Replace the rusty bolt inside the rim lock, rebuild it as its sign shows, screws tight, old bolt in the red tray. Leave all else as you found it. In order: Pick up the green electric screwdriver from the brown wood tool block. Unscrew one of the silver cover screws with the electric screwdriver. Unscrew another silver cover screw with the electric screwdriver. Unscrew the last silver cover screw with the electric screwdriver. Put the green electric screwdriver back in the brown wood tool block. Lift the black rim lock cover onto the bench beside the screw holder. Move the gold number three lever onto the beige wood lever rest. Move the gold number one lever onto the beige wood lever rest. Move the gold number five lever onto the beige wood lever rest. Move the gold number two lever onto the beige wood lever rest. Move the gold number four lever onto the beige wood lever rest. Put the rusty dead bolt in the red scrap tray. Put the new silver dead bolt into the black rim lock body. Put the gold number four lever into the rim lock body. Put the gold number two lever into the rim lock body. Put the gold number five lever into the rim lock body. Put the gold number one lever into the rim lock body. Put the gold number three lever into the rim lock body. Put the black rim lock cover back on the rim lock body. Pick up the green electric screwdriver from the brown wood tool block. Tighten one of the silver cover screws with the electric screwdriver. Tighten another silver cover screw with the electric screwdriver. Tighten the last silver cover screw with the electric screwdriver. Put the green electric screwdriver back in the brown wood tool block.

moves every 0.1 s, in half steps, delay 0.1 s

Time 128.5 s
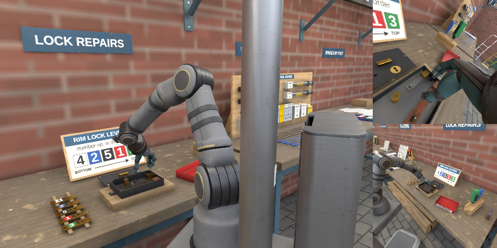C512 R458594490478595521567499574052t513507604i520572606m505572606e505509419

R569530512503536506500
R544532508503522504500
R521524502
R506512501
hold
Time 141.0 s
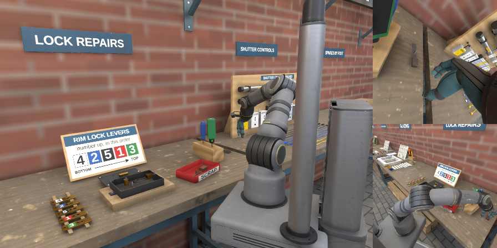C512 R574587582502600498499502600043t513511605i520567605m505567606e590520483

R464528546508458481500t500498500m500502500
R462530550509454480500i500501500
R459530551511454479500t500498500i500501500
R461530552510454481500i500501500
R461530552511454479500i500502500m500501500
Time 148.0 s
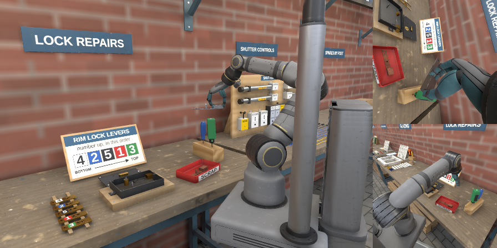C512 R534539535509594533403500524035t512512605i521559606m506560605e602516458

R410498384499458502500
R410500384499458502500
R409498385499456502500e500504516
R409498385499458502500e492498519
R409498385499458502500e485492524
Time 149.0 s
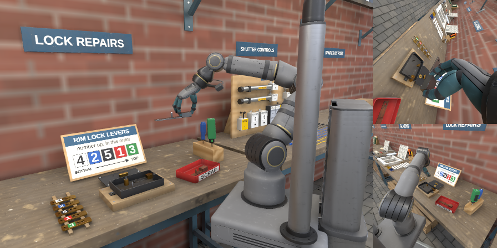C512 R497539487488594532406500466035t512512605i521559606m506560605e600515463

R408542414497462501500
R416576450499470502500
R428602486499480502500
R443620522
R453628541e448490524
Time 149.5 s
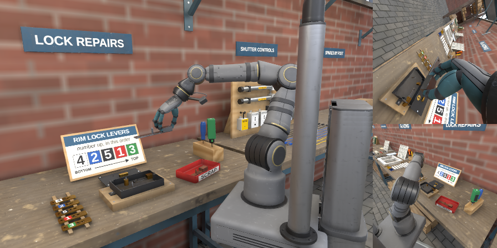C512 R480552474482594528416500446035t512512605i521559606m506560605e588511469

R460632549t503521496i498487496e445492527
R463632553e439498533
R464632554e435508545
R467630553e432518554
R472620544e438524555
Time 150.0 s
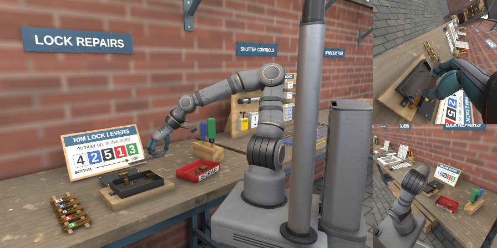C512 R471579484481594527417499445035t513512605i521559606m506560605e575510476

R479606534e446526550
R487574520
R494542511
hold
hold
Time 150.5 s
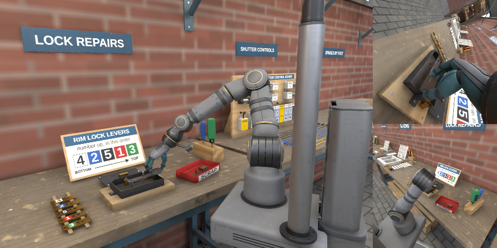C512 R468597489481594528417499445035t513512605i521559606m506560605e565514485

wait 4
R501498503
hold
hold
hold
R501506503
R502512505
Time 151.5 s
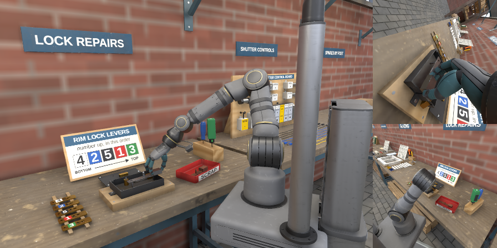C512 R468597489481594528416499445035t513512605i521559606m506560605e565514485

R502520505
R501524503
R500530500
R500536500
R500534500
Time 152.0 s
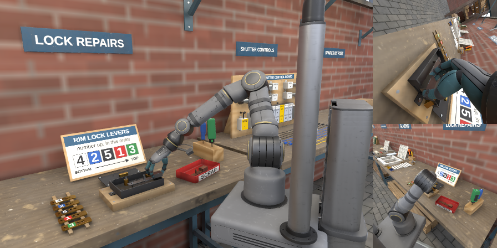C512 R468601490481594528416499445035t513512605i520558606m505559605e564515487

R500528500
R500518500
hold
hold
hold
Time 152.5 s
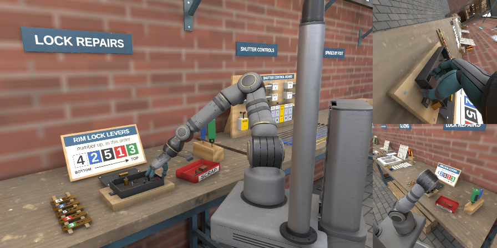C512 R468607490481594528416499445035t513512605i520558605m505559605e562517489

Rt501516497i499491498m500494498
Rt500506499i500497499m500498499
Rt500499500i500501500m500501500
Rt500499500i500501500
Rt500499500i500502500m500502500
Rt500498500i500502500m500503500
Rt500495500i500507500m500507500
Ri500509500m500507500
Rt500499500
Rt500503500m500503500
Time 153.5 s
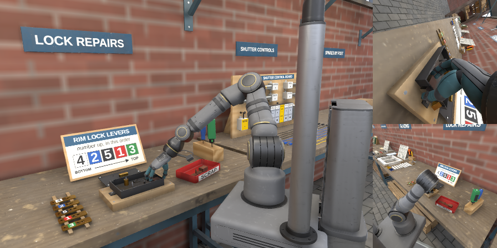C512 R468607490481594528416499445048t512506605i521566606m506567605e562517489

R499496502
R499476502
R496452498500502500500
R481434485498510499500i499500500
R461430468494518499500
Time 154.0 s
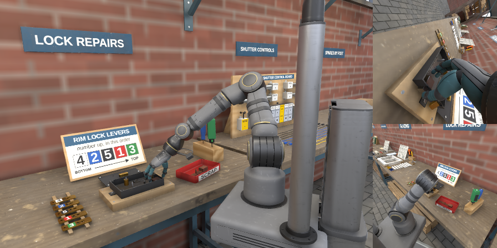C512 R468604490481594528416499445049t512508605i521570606m506570605e563516488

R434444446490528497500
R413458430488536496500
R401468422487542495500
R398468420487542495500
R399468421486542497500
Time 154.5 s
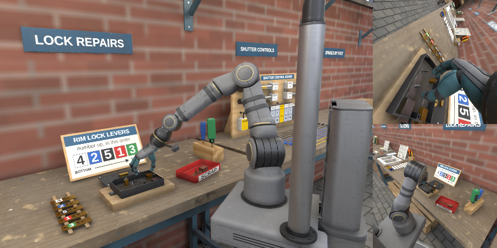C512 R456593480489596525407499463049t512508605i520570606m506570605e551508473

R400468419488542498500
R414474429489538499500
R431482442492530498500
R457490466496520500500
hold
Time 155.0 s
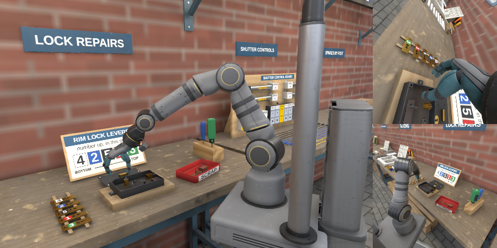C512 R437587464498598518400499490049t512508605i520570606m506570605e535508458

R494498494
R500498500500500500500
hold
hold
hold
B500504496
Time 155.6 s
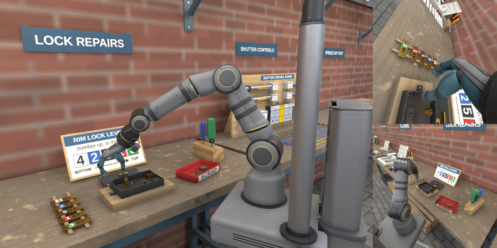C512 R434587462499598518400499495049t512508605i520570606m506570605e533509456

B499515482
B497531464
B497543452
B497544452
B497533463
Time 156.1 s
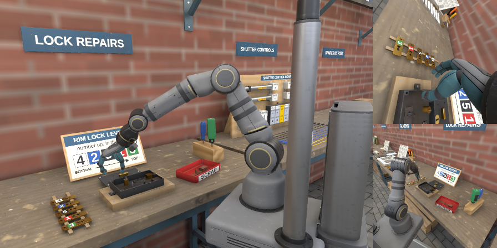C512 R433587464500598517400499503049t512508605i520570606m506570605e530509451

B498516480
R505498507 B500513483
B502522471
B503536455
B503540451
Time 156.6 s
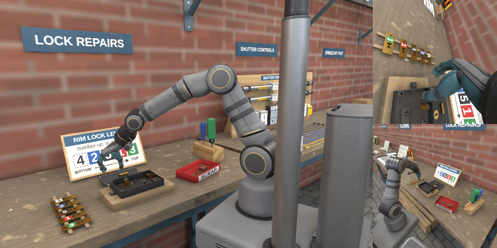C512 R431586469501599517401499513049t512508605i520570606m506570605e526509444

B502534459
B501519476
B502512484
B505518476
B509531459
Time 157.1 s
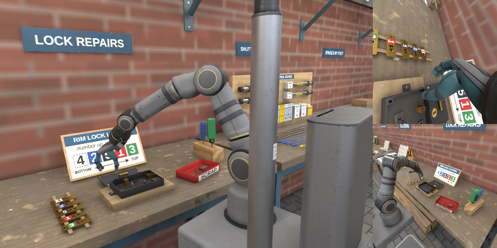C512 R427587473504598517403499525049t512508605i520570606m506570605e520509439

B510538450
B509534455
B505522471
hold
hold
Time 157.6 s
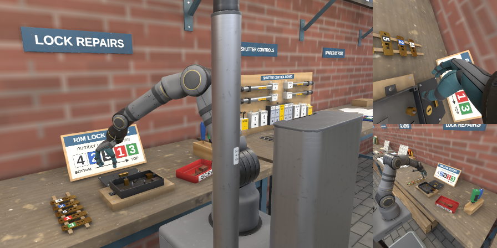C512 R423587483506598517407500538049t512508605i520570606m506570605e510509436

hold
hold
hold
hold
hold
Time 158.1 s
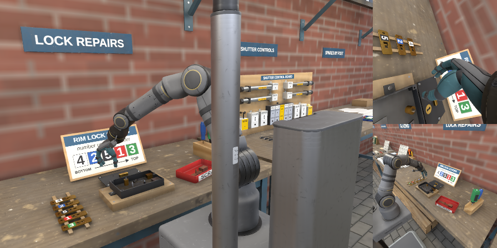C512 R424587483506598516407500538049t512508605i520570606m506570605e510509436

R473508495496510503500t500502500i500499500m500499500
R446518487494520503500t501507500i500497500m500497500
R412532478492530507500t500501500i500499500m500499500
R393538474491536509500t500507500i500496500m500496500
R382542471491540509500t499500500i500498500m500498500
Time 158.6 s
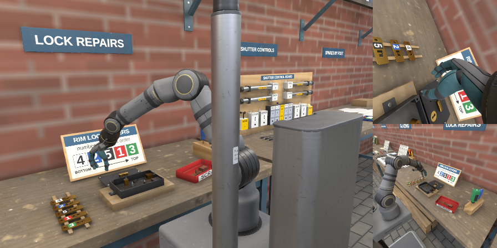C512 R414590481506599512412499548044t513512605i520568606m506568605e504512436

R377542470489542508500t500504500i500498500
R380546470488544509500t500499500m500499500
R384552472488542509500t500500499i500498500
R401562474491536509500t500499500
R420570480494528508500m500499500
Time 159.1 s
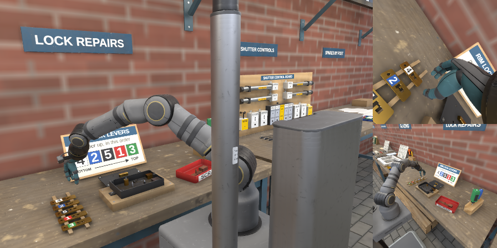C512 R390600475502600502430500572039t513514604i520565606m506565605e483528434

R452564488497518505500
R478548495
R496526500
hold
hold
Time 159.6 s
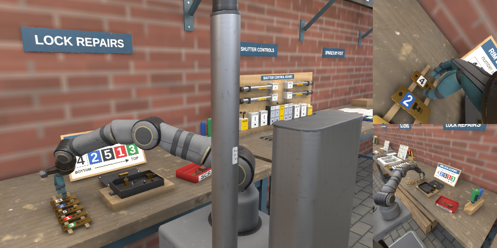C512 R381610472500600500438500579038t513514605i520564606m506565605e473545432

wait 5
R504498502
hold
hold
hold
hold
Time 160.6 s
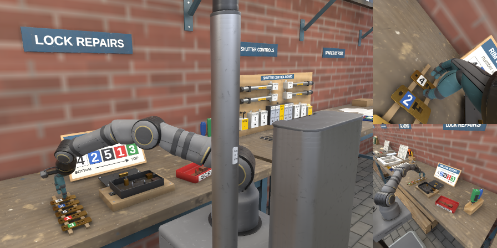C512 R381611472500600500438500579038t513514605i520564606m506565605e473545432

R500514500t500501500
R500526500t500502500i500499500m500499501
R500532500t500505499i500497499m500498500
R501526503t500501500i500499500m500499500
R501514503
hold
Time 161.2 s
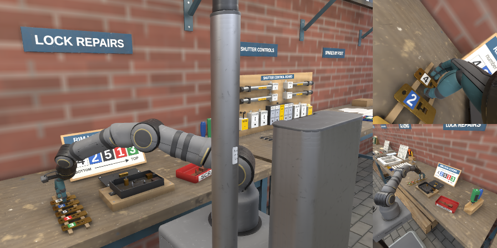C512 R381615472500600500438500579034t513517604i520562605m506563605e472547432

hold
Rt500503500i500497500m500497500
Rt500505500i500494500m500495500
Rt500505500m500495500
Rt500505500i500494500m500495500
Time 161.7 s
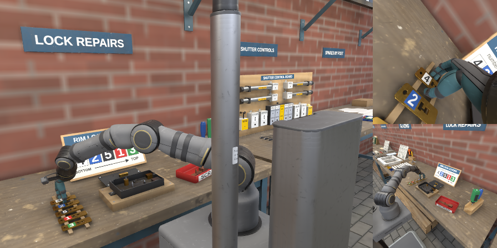C512 R381616472500600500438500579031t513518605i520560606m506561605e472547432

Rt500505500i500494500m500495500
Rt500501500i500498500m500499500
Rt501506498i500498499m500499499
Rt501511497i500496498m500497498
hold
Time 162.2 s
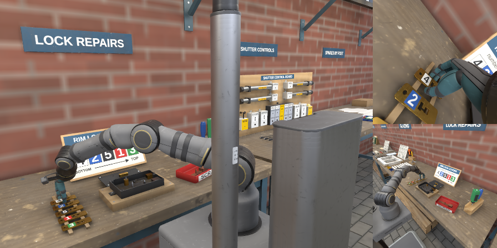C512 R381616472500600500438500579025t513520605i520557606m506558605e472547432

Ri499494499m500495499
hold
hold
hold
R502480501
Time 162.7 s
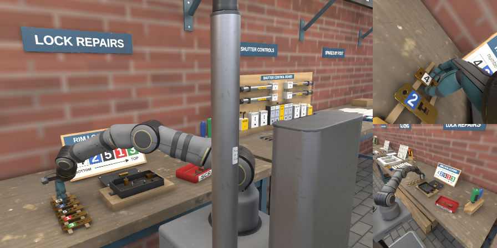C512 R381616472500600500438500579024t513521604i520557606m506557605e472547432

R506458501
R525432504
R553418508498502499500
R588426513
R619444516
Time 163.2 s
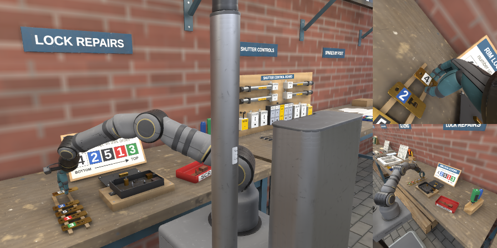C512 R386606473500600500439500579024t513521604i520557606m506557605e475539432

R636466517500502500500
R645478517
R647486518
R647488518
R647488518
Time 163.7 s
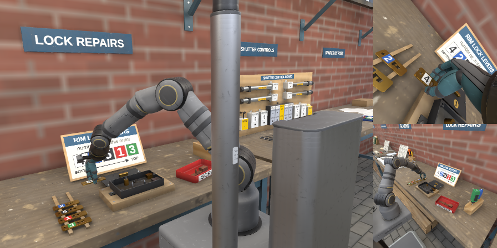C512 R413599476499600500439499580024t513521604i520557606m506557605e492516429

R646486520498502499500
R646488520
R643490518
R627504516501502498500
R603516515
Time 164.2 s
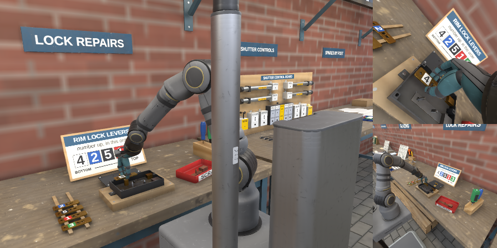C512 R443597480499600500440500580024t513521604i520557606m506557605e512505425

R565520510
R531516505
hold
hold
hold
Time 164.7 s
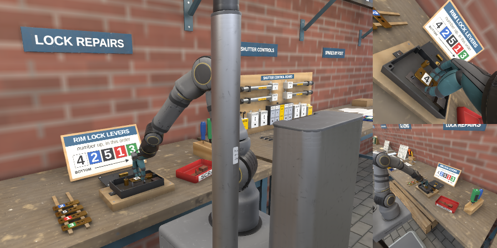C512 R454600481500600500441499580024t513521604i520557606m506557605e518503423

hold
hold
hold
R500500500
hold
hold
R499500502
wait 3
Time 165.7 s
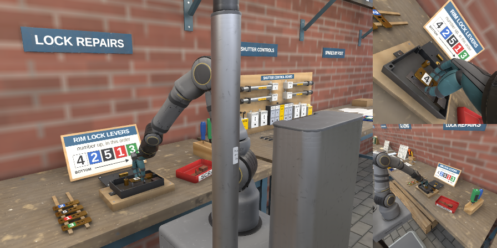C512 R453600481500600500441500580024t513521604i520557606m506557605e517503423

R502502501500504500500
R502506501500506500500
R500514500t502509498m499495498
R499518502
R499526502
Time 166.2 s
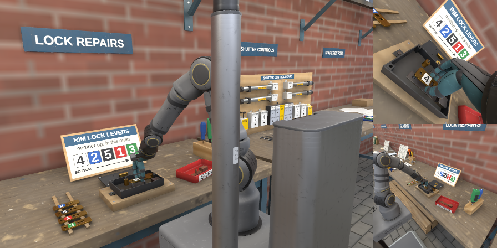C512 R453601481500600500443500582024t513520604i520557606m506557605e516503423

R502528501
R502524501
Ri499494498m500499499
hold
Rt500509498i500497499m500499500
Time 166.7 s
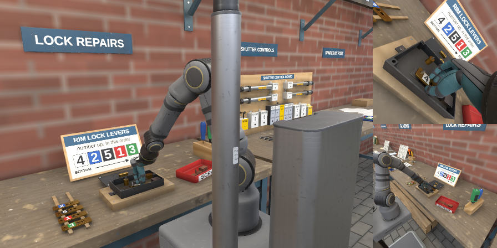C512 R454606481500600500443500582019t513522604i519554605m505554604e512504423

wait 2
Rt500504499i500498500
Rt501500500i499500500m500501500
R498488504t500499500i500501500m500502500
R498468504
R501450503
R502446501i500502500m500501500
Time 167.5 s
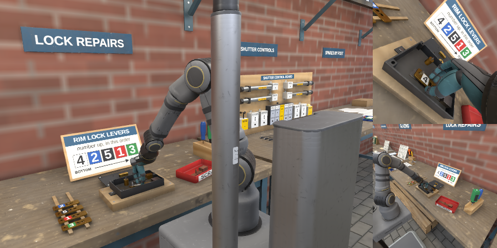C512 R453604481500600501443500582021t513521604i519554605m505554604e514504423

R503456499i500503500m500502501
R500474500t500499500m500503501
hold
hold
hold
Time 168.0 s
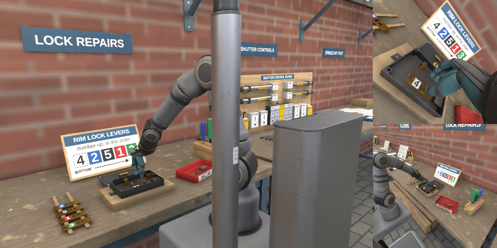C512 R453596481500600501443500582024t513521604i520557605m505557605e520502422

R473502495i500501500m500501500
R444504486t500498500i500502500m500502500
R409508474
R390508468499498502500t500498500i500502500m500502500
R380510465
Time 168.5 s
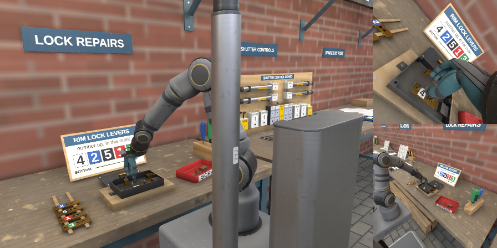C512 R444597479500600500443500582028t513519604i520559605m505559605e515504423

R376510465499496502500t500498500i500502500m500502500
R374510464
R374510464t500497500i500502500m500502500e424544514
R376510465500498500500
R377510463i500502500m500502500
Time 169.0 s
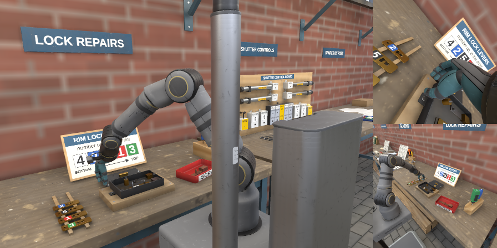C512 R418599471500600500441500581033t513517604i520562605m505562605e499511425

R378514466
R378520464499496502500t500498500i500502500m500502500
R394536470
R414548474
R447550485
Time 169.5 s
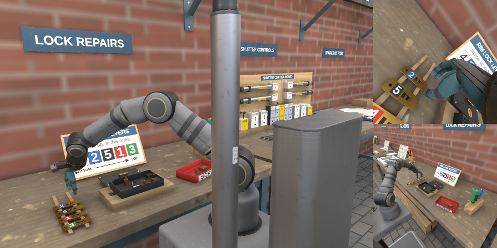C512 R393604464501600499440501580037t512514604i520564605m505564605e483525427

R476540494
hold
hold
hold
R501500503
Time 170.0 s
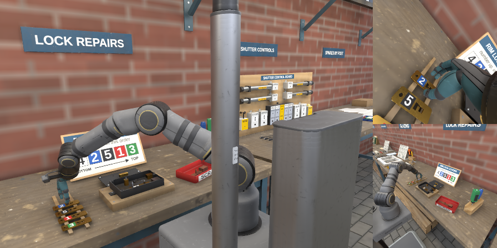C512 R389611462500600499440500580038t512514604i520564605m505565605e477533427

hold
hold
R502514501t500501500i500499500m500499500
R502528501502502501500
R502532501t501504500
R500526500t500501500
